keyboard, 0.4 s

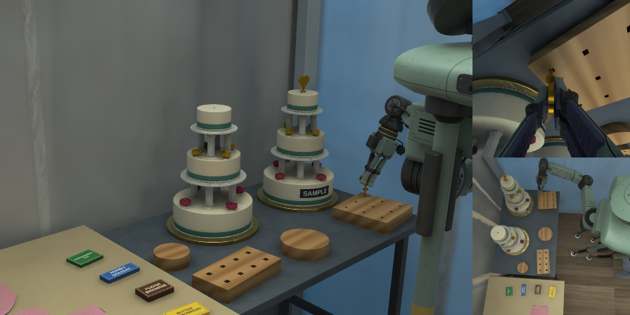R 426 633 1839, -36 93 -10, 29 1 -96, 6. Base. Camera 727, 1 30 96, 100 -2 0

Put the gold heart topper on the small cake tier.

> a42 r62 s15 q2
